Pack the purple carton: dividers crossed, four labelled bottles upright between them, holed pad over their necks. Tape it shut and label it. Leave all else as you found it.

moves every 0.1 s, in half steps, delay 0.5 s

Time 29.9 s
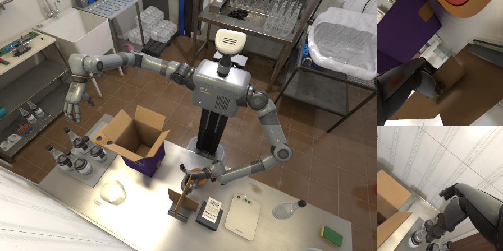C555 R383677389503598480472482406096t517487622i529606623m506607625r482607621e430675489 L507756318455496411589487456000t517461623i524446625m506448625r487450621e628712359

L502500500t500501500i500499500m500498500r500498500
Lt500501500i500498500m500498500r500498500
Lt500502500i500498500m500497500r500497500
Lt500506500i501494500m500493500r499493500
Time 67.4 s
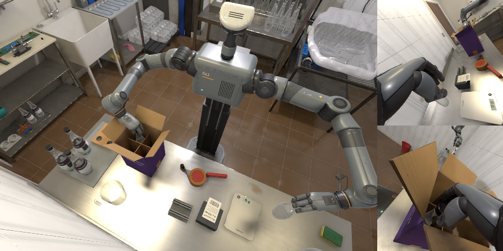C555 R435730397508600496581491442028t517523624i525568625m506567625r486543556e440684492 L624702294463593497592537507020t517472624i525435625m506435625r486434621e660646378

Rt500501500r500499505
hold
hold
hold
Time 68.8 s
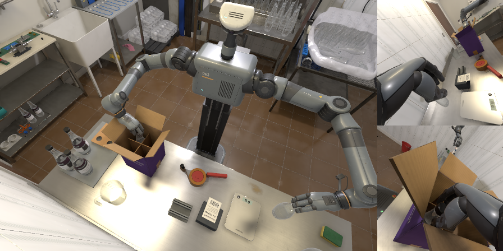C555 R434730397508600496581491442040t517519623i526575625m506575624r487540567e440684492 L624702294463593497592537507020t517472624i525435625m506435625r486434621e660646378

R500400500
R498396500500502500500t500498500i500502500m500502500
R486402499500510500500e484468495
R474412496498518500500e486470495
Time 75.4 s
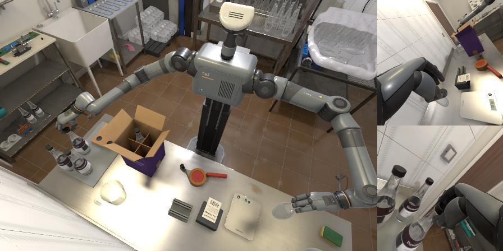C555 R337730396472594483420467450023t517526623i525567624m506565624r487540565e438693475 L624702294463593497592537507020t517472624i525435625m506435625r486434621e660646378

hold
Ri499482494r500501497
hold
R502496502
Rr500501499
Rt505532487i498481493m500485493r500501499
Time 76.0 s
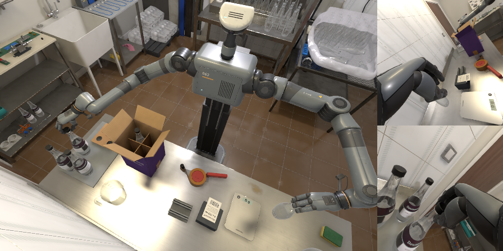C555 R337730396472594482420467450021t516528623i525566625m506564624r487540560e438693475 L624702294463593497592537507020t517472624i525435625m506435625r486434621e660646378

hold
Rt505533486r500501499
R502488500t505534485i498480493m500484493
R502470500
R502440500
R504410500
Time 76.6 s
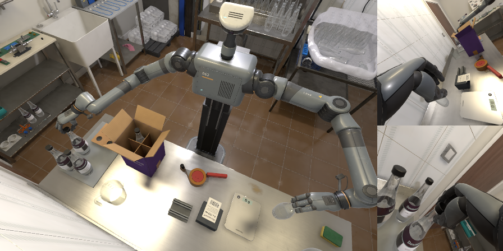C555 R337730396472594482420467450021t516528623i525566625m506564624r486542557e438693475 L624702294463593497592537507020t517472624i525435625m506435625r486434621e660646378

R510386503 L506500502
R512380505
R512382505
R512386505
R510386505e482450507
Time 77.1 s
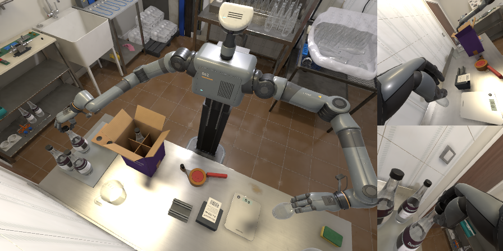C555 R337725396472595483420467450021t516527623i525566625m506564624r486543556e437691476 L623702294463593497593537507020t517472624i525435625m506435625r486434621e660646378

R510386505e480446503
R512384505
R516384503
R518384501500498500500
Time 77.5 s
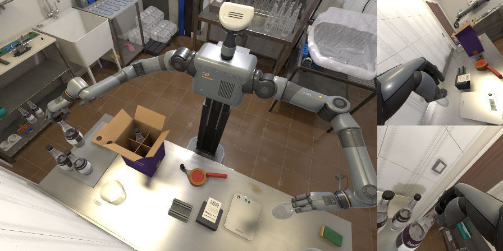C555 R338702396472594482420467450021t516527623i525566625m506564624r486543556e433683480 L624702294463593497592537507020t517472624i525435625m506435625r486434621e660646378

R522388499500494500500
R530390496500492500500
R543396492500488500500
R555400487500482500500
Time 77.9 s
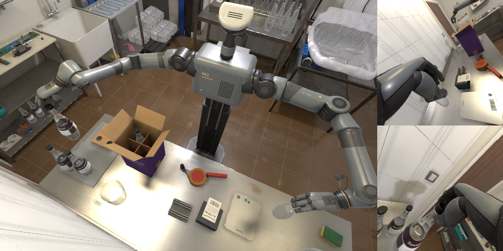C555 R339679397472594483420467450021t516527623i525566625m506564624r486543556e430672480 L623702294463593497593537507020t517472624i525435625m506435625r486434621e660646378

R567410484500478502500e496458500
R579422479500474502500t506535486m500485493e498466502
R588436475500470500500e500482498
R594452473500466500500
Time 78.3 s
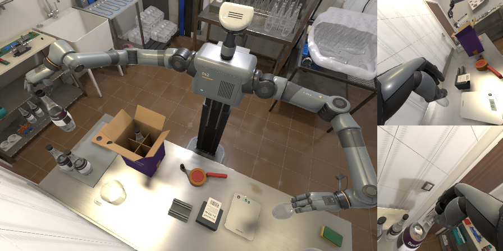C555 R344655396473595482421468447021t516527623i525566625m506564624r486543556e427662478 L623702294463593497593537507020t517472624i525435625m506435625r486434621e660646378

R596466474500464500500
R596478476500462498500
R595484478500462498500
R597490480500462500500
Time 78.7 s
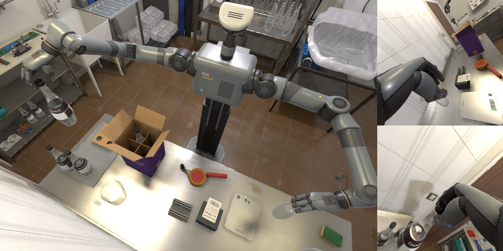C555 R357637392476594478431467435021t516527623i525566625m506564624r486543556e426654478 L623702294463593497593537507020t517472624i525435625m506435625r486434621e660646378

R595494482500462500500
R595496484500462498500
R595496486500462498500
R595498488500464500500
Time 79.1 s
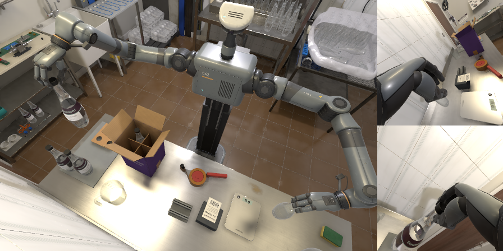C555 R377629385483594472451467419021t517527623i525566625m506564624r486543556e426654476 L624702294463593497593537507020t517472624i525435625m506435625r486434621e660646378

R593500489500464500500e499510490
R585514493500466498500e500520492
R572540494500470498500e506544500
R548554497500478498500
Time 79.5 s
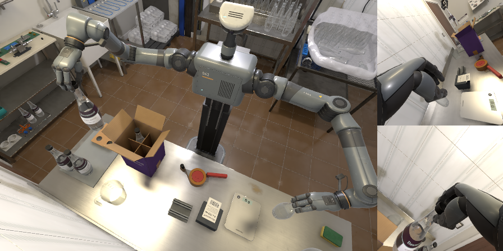C555 R398629381491595469475467409021t517527623i525566625m506564624r486543556e425658474 L624702294463593497592537507020t517472624i525435625m506435625r486434621e660646378

R522546499
R506526500
R502508502
hold
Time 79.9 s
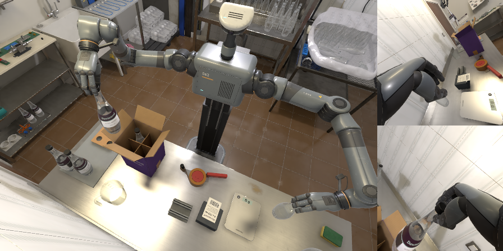C555 R418630378499595468501468405021t517527623i525566625m506564624r486543556e425661472 L624702294463593497592537507020t517472624i525435625m506435625r486434621e660646378

hold
hold
hold
hold
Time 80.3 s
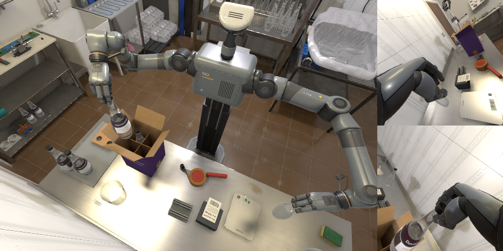C555 R425641377503595468510468406021t517527623i525566625m506564624r486543556e427670473 L624702294463593497592537507020t517472624i525435625m506435625r486434621e660646378

R502496502
hold
R504494502
hold
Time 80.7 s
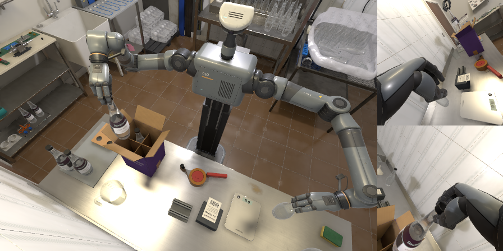C555 R425641377503595468509468406021t517527623i525566625m506564624r486543556e427670473 L624702294463593497592537507020t517472624i525435625m506435625r486434621e660646378

hold
R502512504
R500530504500500498500
R498546504500500496500
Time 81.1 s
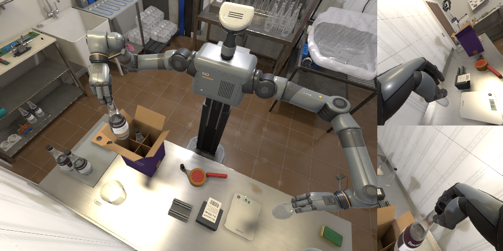C555 R425641377503595468509468406021t517527623i525566625m506564624r486543556e427670473 L624702294463593497592537507020t517472624i525435625m506435625r486434621e660646378

R498558504
R500570504500500498500
R502576502
R504576502
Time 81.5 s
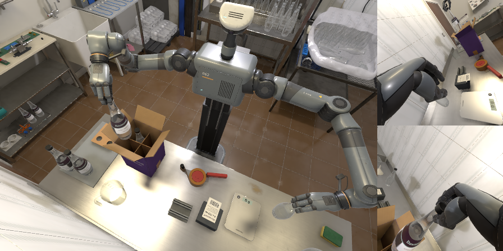C555 R425642377503595468509468406021t517527623i525566625m506564624r486543556e428671474 L624702294463593497592537507020t517472624i525435625m506435625r486434621e660646378

R504570502
R502562502
R502554502
R500550502
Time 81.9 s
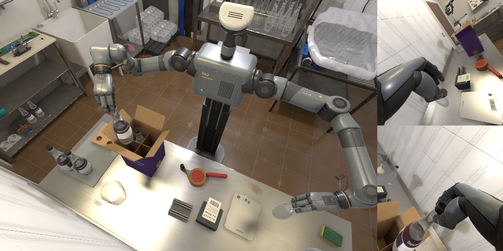C555 R424656377506595468509468406021t517527623i525566625m506564624r486543556e432681477 L623702294463593497592537507020t517472624i525435625m506435625r486434621e660646378

R502552502
R502562502
R502572500
R500580500
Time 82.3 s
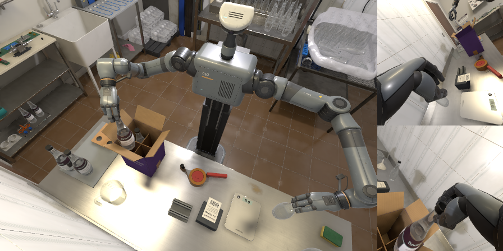C555 R425673377506595468508468406021t517527623i525566625m506564624r486543556e439690482 L624702294463593497592537507020t517472624i525435625m506435625r486434621e660646378

R500586502
R502590502
R502590502
R502586502
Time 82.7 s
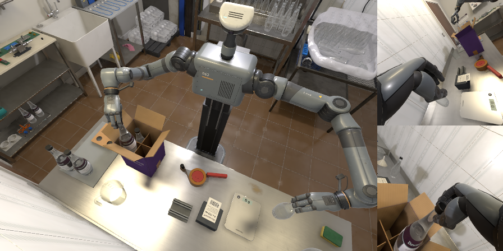C555 R425686378506595468509468406021t517527623i525566625m506564624r486543556e444696486 L624702294463593497592537507020t517472624i525435625m506435625r486434621e660646378

R502580502
R500562500
R500542502
R502528502
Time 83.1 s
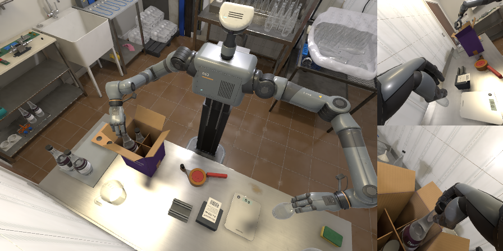C555 R425707377506595468509468406021t517527623i525566625m506564624r486543556e452702490 L624702294463593497592537507020t517472624i525435625m506435625r486434621e660646378

R502524502t504527490i499485495m500489495
R502512500t501510498i500495499m500496499
Rt500499500i500501500m500501500
R502502502t500498500i500501500m500501500
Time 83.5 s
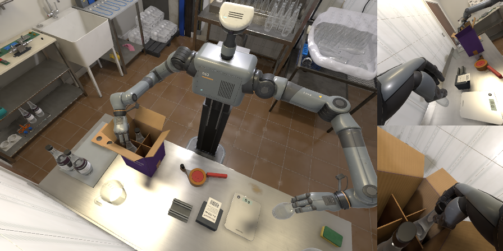C555 R425725377506595468509468406021t517527623i525566625m506564624r486543556e458706492 L624702294463593497592537507020t517472624i525435625m506435625r486434621e660646378

Rt500498500i500501500m500501500
Rt500498500i500502500m500502500
Rt500494500i500505500m500505500r500499502
Rt501492500i501509500m500509500r500499505
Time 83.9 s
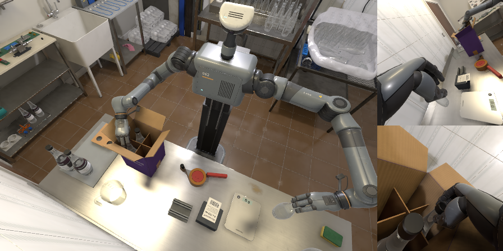C555 R425730377505595468509468406022t517527623i525567625m506564624r486543556e460707492 L624702294463593497592537507020t517472624i525435625m506435625r486434621e660646378

Rt501494500i501506499m500510499r500499505
Rt500498500i500502500m500506500r500499505
Rr500499505
Rr500499505
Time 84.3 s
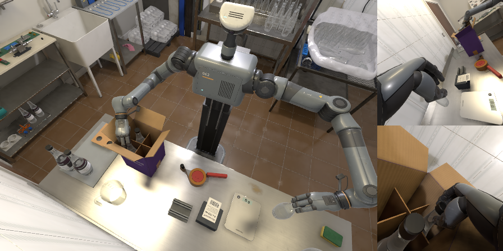C555 R425730377505595468509468406027t516524623i525569625m506567625r486543556e460707492 L624702294463593497592537507020t517472624i525435625m506435625r486434621e660646378

hold
hold
R498482498
R498460498
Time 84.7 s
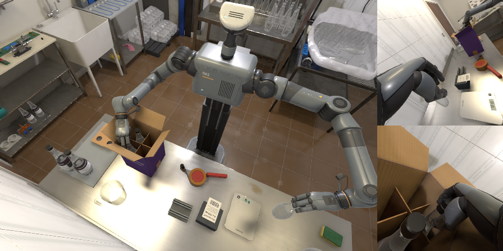C555 R425731378506595468509468406041t517518623i526576624m506575624r487542561e460707492 L624702294463593497592538507020t517472624i525435625m506435625r486434621e660646378

R500434498
R502412500
R500400500m500499500
R498396500500502500500t500498500i500502500m500501500
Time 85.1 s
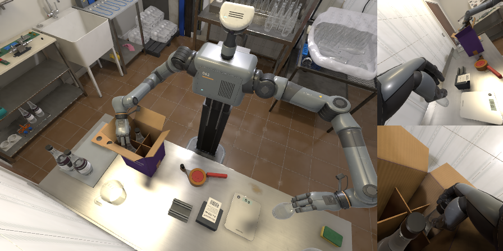C555 R425731378505595468509468406040t517518623i526575625m506575624r487541566e460707492 L624702294463593497592538507020t517472624i525435625m506435625r486434621e660646378

R484398495500508498500
R467408490500514498500m500501500
R443434483502522500500
R423460479502530500500
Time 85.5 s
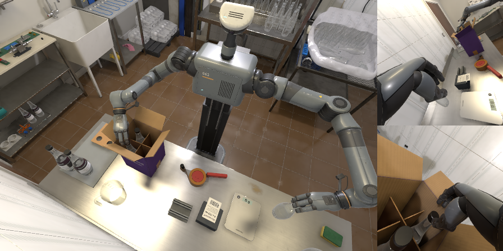C555 R425717377505595468509468406041t517518623i526575625m506577625r487541566e456704492 L624702294463593497592537507020t517472624i525435625m506435625r486434621e660646378

R413482477502536500500
R411496477502538500500
R409504481502536502500
R407506483502536502500
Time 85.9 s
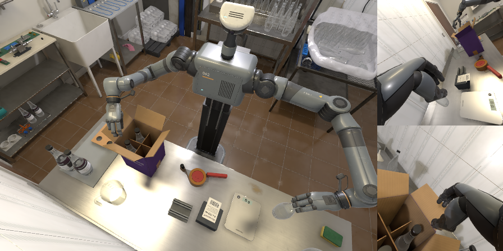C555 R421695376504595468503468405043t517517623i526577625m506577625r487541566e447698487 L624702294463593497592538507020t517472624i525435625m506435625r486434621e660646378

R407508483502538502500
R405510482502538502500
R403516484500536502500
R401526484500534502500
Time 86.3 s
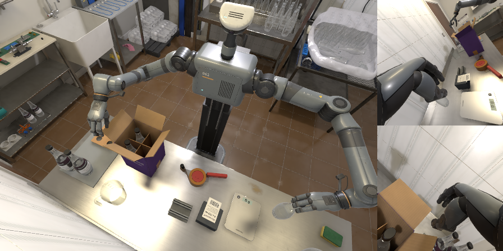C555 R403690372497595470479470407044t517517623i526577625m506577625r487541566e440694480 L624702294463593497592537507020t517472624i525435625m506435625r486434621e660646378

R405540484502532502500
R413552483502528502500
R427566482502522502500
R443572483502514502500
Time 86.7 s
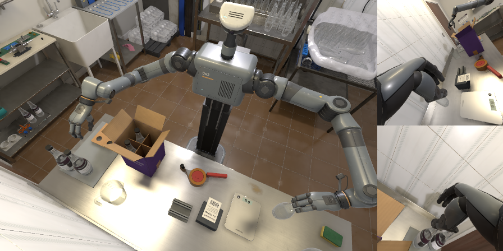C555 R382691368488596474454472416044t517517623i526577625m506577625r487541566e436691472 L624702294463593497592537507020t517472624i525435625m506435625r486434621e660646378

R463562486500508502500
R481544491
R494524496
hold
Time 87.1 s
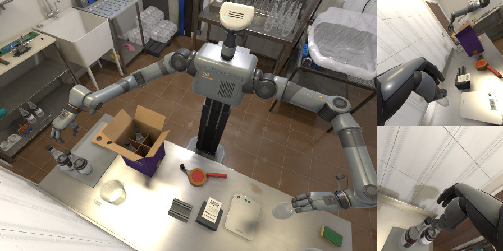C555 R361699365482596479436472429044t517517623i526577625m506577625r487541566e434689462 L624702294463593497592537507020t517472624i525435625m506435625r486434621e660646378

hold
R502502500
hold
hold
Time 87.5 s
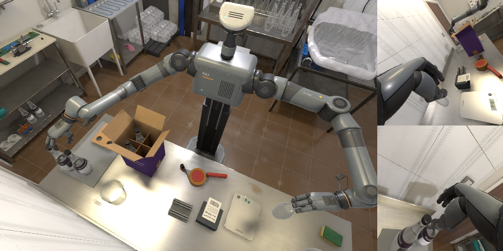C555 R352711362480596481431472433044t517517623i526577625m506577625r487541566e435690455 L624702294463593497592537507020t517472624i525435625m506435625r486434621e660646378

R498502500
R498502500
hold
hold
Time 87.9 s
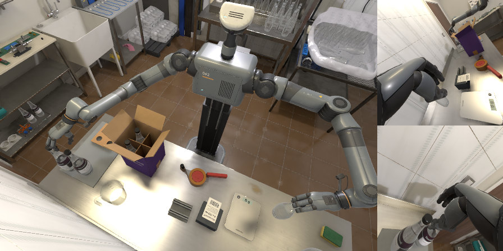C555 R352712362480596480431472433044t517517623i526577625m506577625r487541566e435691454 L624702294463593497592538507020t517472624i525435625m506435625r486434621e660646378

R498514498
R496530496
R496544494
R496552494
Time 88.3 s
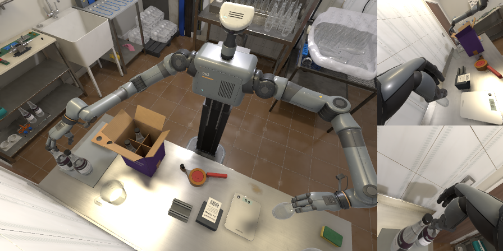C555 R352712362480596481431472433044t517517623i526577625m506577625r487541566e435691454 L624702294463593497592537507020t517472624i525435625m506435625r486434621e660646378

R496552496
R496548496
R498540498
R500530500
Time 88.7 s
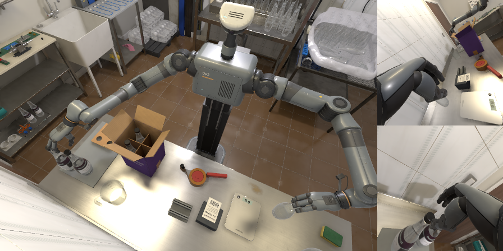C555 R351717361480596481431472433044t517517623i526577625m506577625r487541566e436692453 L624702294463593497592538507020t517472624i525435625m506435625r486434621e660646378

R500516500
hold
hold
Rt500503500i500497500m500497500
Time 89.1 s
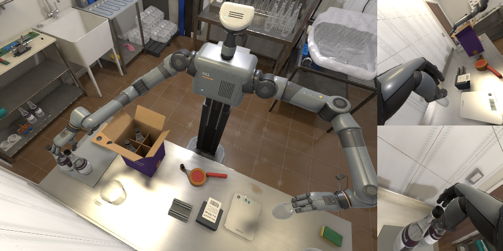C555 R351728360480596481431472433044t517517623i526577625m506577625r487541566e437694451 L624702294463593497592537507020t517472624i525435625m506435625r486434621e660646378

Rt500505500i499494500m500495500
Rm500495500
Rt500504500i499494500m500495500
Rt500504500i499494500m500495500
Ri499494500m500495500
Rt500503500i499494500m500495500
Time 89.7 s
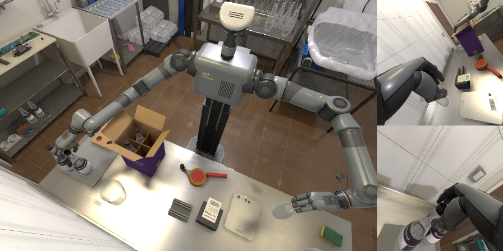C555 R351731360480596481431472433043t517517623i526576625m506577625r487541566e438695450 L624702294463593497592537507020t517472624i525435625m506435625r486434621e660646378

Rt500504500i500498499m500495500
Rt500501500i500499499m500495500
Ri500497499m500499500
Rt501514497i499489498m500494497r500500499
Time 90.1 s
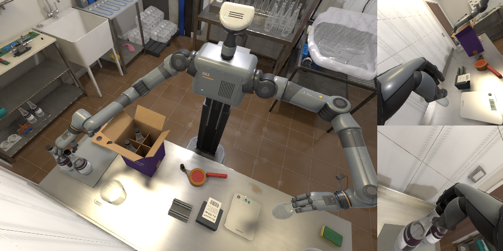C555 R351731360480596481431472433031t517522623i526569625m506570625r487541566e438695450 L624702294463593497592538507020t517472624i525435625m506435625r486434621e660646378

Rt503528491i499483495m500488494r500500497
Rt504537485i498479493m500484492
Rr500500497
Ri498479492m500483492r500500497
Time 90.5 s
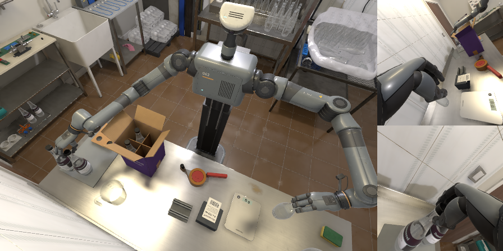C555 R351730360480596481431472433025t517524624i525566625m506565625r487541566e438695450 L624702294463593497592538507020t517472624i525435625m506435625r486434621e660646378

R500500500i498478492
Rt505534486r500500497
R500498502
R500482502r500501497
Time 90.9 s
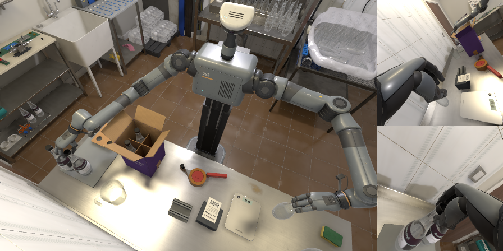C555 R351731360480596481431472433021t516527623i525564625m506564624r487541564e438695450 L624702294463593497592537507020t517472624i525435625m506435625r486434621e660646378

R500462502
R500426500
R506396502m500483493r500501498
R510380505
R512384505
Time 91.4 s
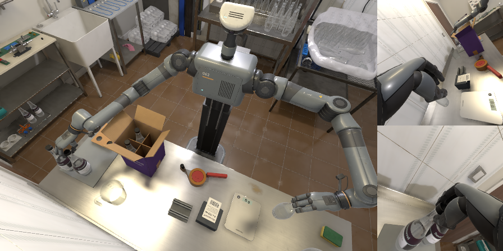C555 R351731360480596481431472433021t516527623i525564625m506564624r487541560e438695450 L624702294463593497592537507020t517472624i525435625m506435625r486434621e660646378

R512384505
R510388507
R508390506
R508388508
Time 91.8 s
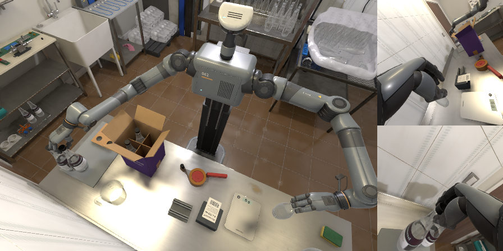C555 R350716360480596481431472433021t516527623i525564625m506564624r487542557e436692452 L623701294463593497593537507020t517472624i525435625m506435625r486434621e660646378

R512386507
R514386507500498500500
R520390507500494500500t506535485
R528392508500492500500
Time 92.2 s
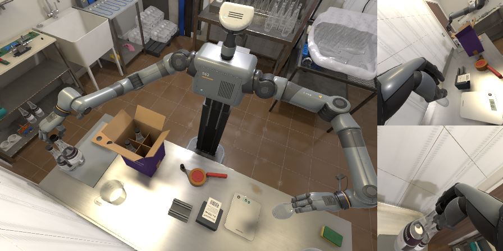C555 R352692361480596481431472433021t516527623i525564625m506564625r486543556e432685452 L623702294463593497592537507020t517472624i525435625m506435625r486434621e660646378

R538396508500486500500
R549398511500480500500
R561408512500474500500
R571420512500468500500e494470508
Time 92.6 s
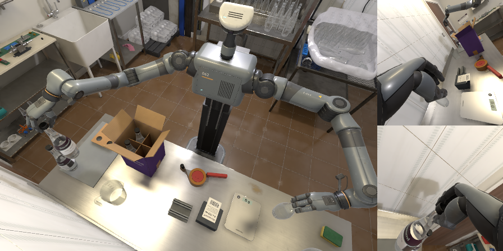C555 R354669362480596480432472432021t516527623i525564625m506564625r486543556e428675449 L623702294463593497592537507020t517472624i525435625m506435625r486434621e660646378

R575434512500466500500
R575446512500464500500
R573460512500464500500
R573468514500464500500
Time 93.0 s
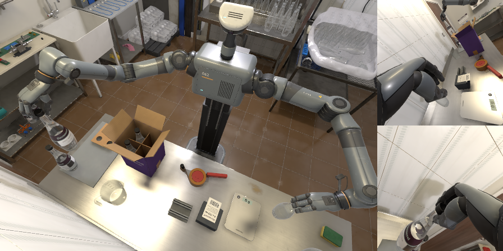C555 R362648363483596478441472425021t516527623i525564625m506563625r486543556e426666447 L623702294463593497593537507020t517472624i525435625m506435625r486434621e660646378

R573474514500464498500
R571480514500464498500
R571484514500462500500
R571488516502462500500
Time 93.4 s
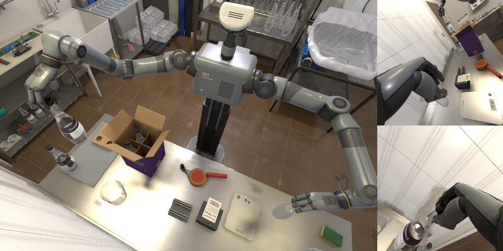C555 R378635365489596474462472412021t516527623i525564625m506563625r486543556e425662449 L624702294463593497592537507020t517472624i525435625m506435625r486434621e660646378

R569490516502464498500e502506500
R569494516500464498500e499502516
R567496518500462498500e499500522
R567496520500462498500e497492524
